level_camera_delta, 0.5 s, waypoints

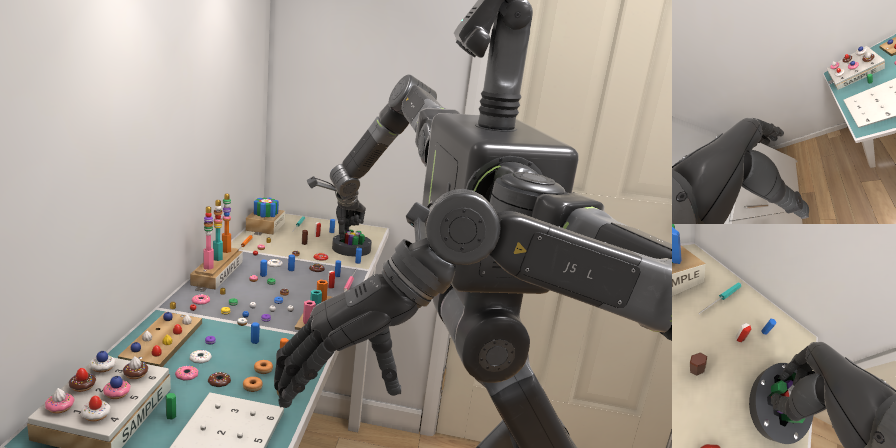R 71 656 1766, -1 100 -2, 28 2 96, 12, tips 15 28 125, 15 65 125, 7 44 72, -10 41 64, -22 40 57. L 32 390 576, 0 100 0, 100 0 8, 96, tips 15 12 123, 21 -106 124, 4 -106 125, -13 -107 122, -28 -104 102. Base. Camera 1503, 2 33 94, 100 -7 0

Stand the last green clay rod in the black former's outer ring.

R495457489499495501499t500500500i500500500m500500503r500500502l500500502 L500500500500500500500 B500500500
